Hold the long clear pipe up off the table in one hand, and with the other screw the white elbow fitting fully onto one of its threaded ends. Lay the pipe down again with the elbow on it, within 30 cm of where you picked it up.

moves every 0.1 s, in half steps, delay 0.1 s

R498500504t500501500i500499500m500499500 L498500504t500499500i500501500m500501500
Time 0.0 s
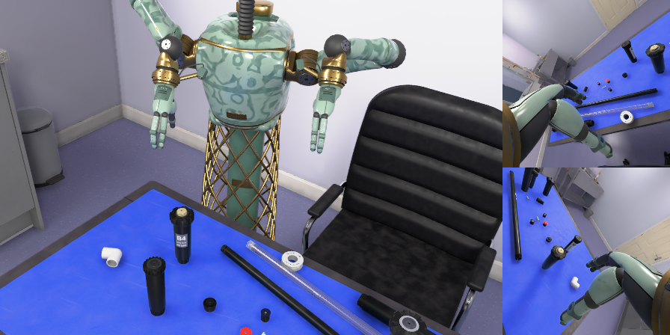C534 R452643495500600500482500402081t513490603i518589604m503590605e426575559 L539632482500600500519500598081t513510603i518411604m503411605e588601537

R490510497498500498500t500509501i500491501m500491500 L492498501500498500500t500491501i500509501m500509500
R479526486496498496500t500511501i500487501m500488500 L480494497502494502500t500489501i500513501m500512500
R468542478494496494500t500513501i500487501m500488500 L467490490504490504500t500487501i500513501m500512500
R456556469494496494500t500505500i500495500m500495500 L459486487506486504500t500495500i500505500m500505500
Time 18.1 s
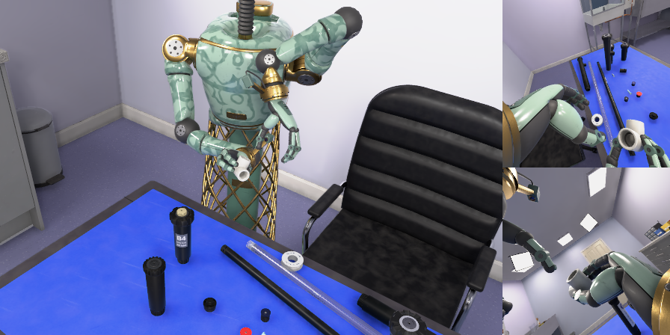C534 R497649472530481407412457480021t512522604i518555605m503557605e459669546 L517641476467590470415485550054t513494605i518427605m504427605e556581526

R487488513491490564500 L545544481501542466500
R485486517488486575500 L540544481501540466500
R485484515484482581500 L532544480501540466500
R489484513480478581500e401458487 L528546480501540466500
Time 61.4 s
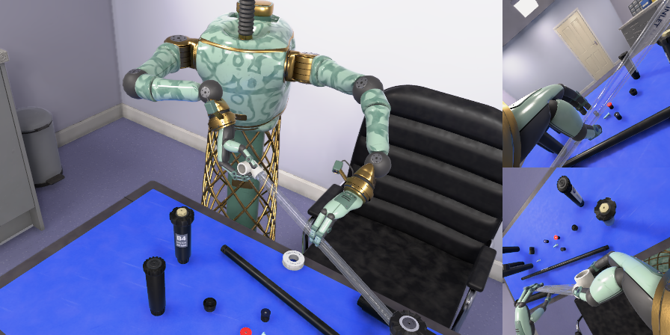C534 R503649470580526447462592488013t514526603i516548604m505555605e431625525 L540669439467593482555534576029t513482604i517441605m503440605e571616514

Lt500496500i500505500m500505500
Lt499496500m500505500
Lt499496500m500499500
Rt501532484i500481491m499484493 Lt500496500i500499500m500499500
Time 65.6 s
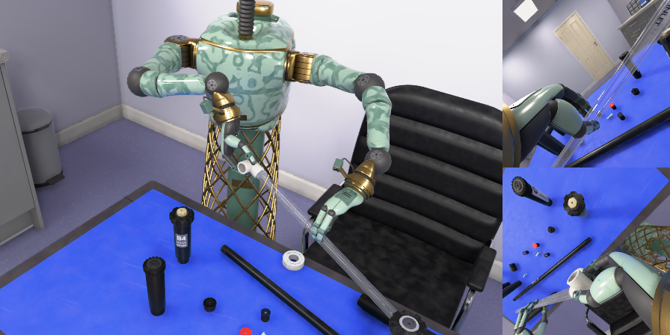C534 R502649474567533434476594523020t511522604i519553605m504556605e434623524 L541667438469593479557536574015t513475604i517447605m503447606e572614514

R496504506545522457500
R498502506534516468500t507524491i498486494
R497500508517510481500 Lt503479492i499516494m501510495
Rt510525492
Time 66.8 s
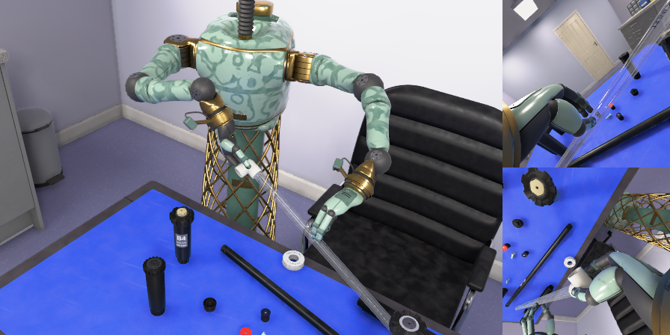C534 R501650474567535434499589546019t516524604i518554606m504556605e433627525 L540668439468593481556535575016t512473603i518444605m504444605e572615514

R498498502495496508500 L493504508t500508500i500496500m500497500
L495500508t500501500i500499500
hold
Lt500498500
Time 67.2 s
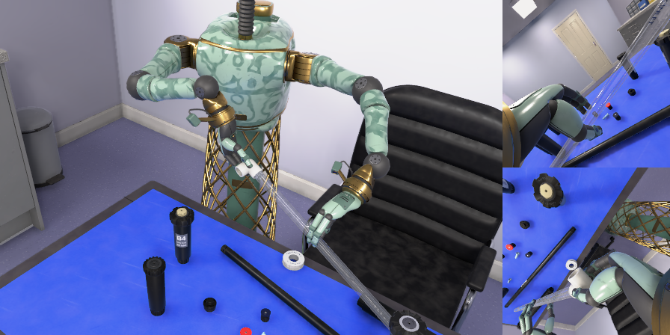C534 R502650474567536435494590544019t515524604i518554606m504556605e434625524 L539669439467593482556535575032t513484605i518439605m503439605e571616513

hold
Lt500495500i500505500m500504500
Rt499522492m500491497 L494496506t500495500m500505500
L491494507t500495500i500506500m500505500
L493496508500500502500t500495500i500506500m500505500
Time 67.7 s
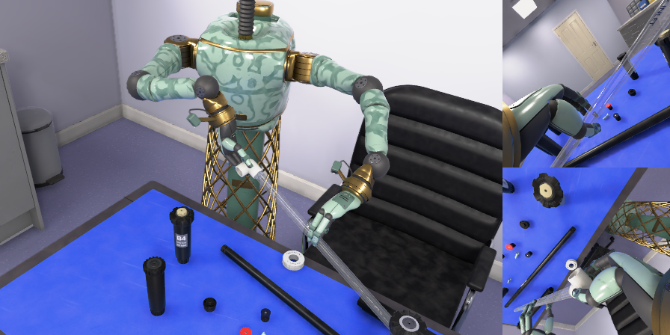C534 R502650474567536435494590544019t514524604i518553606m504556605e434625524 L539669439467593482556535575024t513479605i518443606m504443605e571616513

L498498506t500496500i500506500m500505500
Lt500498500i500502500m500505500
Lt500493498i500506498m500502499
Lt502478492i499515494m500506497
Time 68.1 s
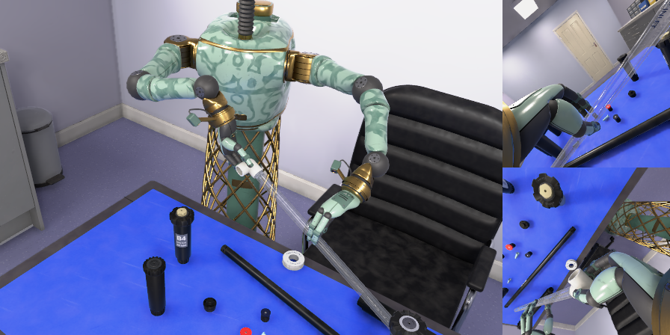C534 R502650474567536435494590544019t513523604i518553606m504557605e434625524 L539668439466592482556535575018t513477605i518446606m503447606e571616514

Lt504466483i499523489m500511494
Lt505463480i499525488m500512494
Li499526488m501513495
Lt505464481
Li499526487m501513494
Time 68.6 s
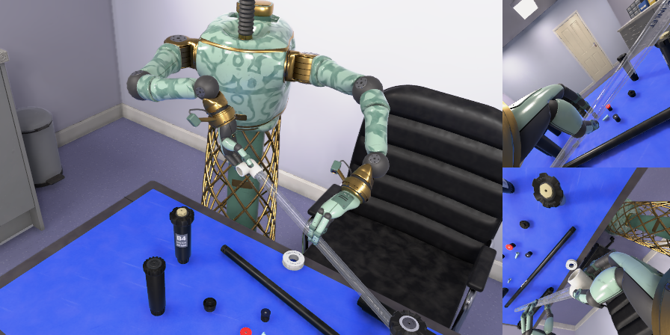C534 R502650474567536435494590544019t513523604i518553605m504556605e434625524 L539669439466592482556535575015t513475604i517448605m503447605e571616514

R498500506498500500500
L498496506500500498500
R498500504498500498500 L500492504498500496500
R498500504496500496500 L500490504496500496500
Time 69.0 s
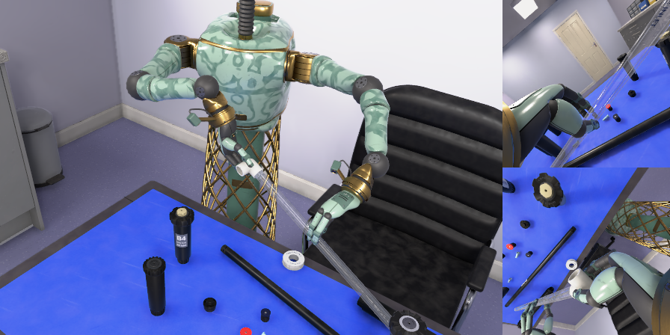C534 R502650474567536435494590543019t513523604i518553605m504556605e433625525 L539669439466593482556535575015t513475604i518448605m503447605e571616514

L500490506
R498500506496500498500 L500490506498500498500
L500492506498500498500
Re504510500 L498494506
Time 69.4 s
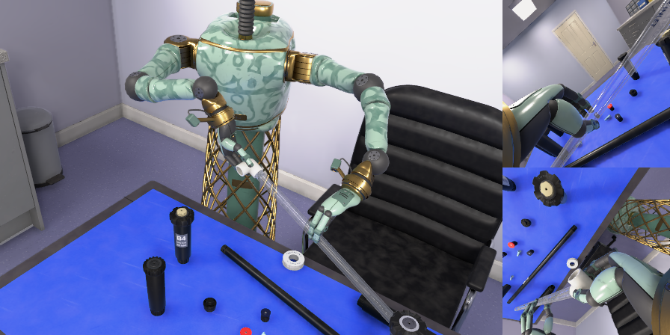C534 R502650474568533434496591541019t513523604i518553605m504556605e432626525 L539667439468593481557535574015t513475604i518448605m503447605e571614514

hold
hold
hold
R498500504507504492500t504532486i499478490m500487496
